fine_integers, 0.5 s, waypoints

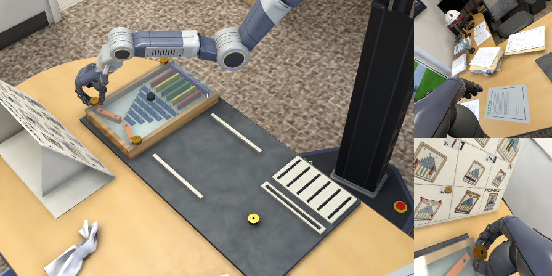R 479 -656 70, 0 0 -100, 44 -90 0, 19, tips 15 29 124, 24 62 125, 6 64 125, -10 41 58, -21 41 52. L 371 333 413, 0 0 -100, -100 0 0, 96, tips 15 12 123, 21 -106 124, 4 -106 125, -13 -107 122, -28 -104 102. Base. Camera 1179 297 1189, -52 -40 -76, -58 82 -4
47945,-65572,7040,-30572,-7028,-16,1882,1497,2899,12405,2362,6173,12547,598,6390,12519,-1012,4082,5771,-2146,4089,5213,37104,33343,41332,22199,-22181,-29,9600,1502,1199,12309,2110,-10565,12424,400,-10619,12530,-1254,-10691,12154,-2814,-10436,10222,0,0,0

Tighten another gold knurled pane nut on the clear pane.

47865,-65549,7042,-30634,6772,46,555,1421,2882,12409,2372,6262,12536,596,6470,12508,-1024,4161,5763,-2169,4142,5225,37070,33328,41346,22200,-22185,-25,9600,1503,1198,12309,2110,-10565,12424,400,-10619,12530,-1254,-10691,12154,-2814,-10436,10222,-6,2,-1
